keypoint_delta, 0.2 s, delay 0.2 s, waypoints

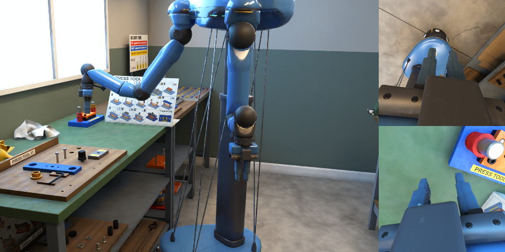R -558 423 1979, -7 100 1, -30 -3 95, 43. L 199 495 1229, 0 100 -1, -99 0 -11, 21. Base. Camera 1376, 0 24 97, 100 -2 0

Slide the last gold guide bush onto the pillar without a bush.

R499500496500501502500501502 L499502497500500500500500500 B548540500
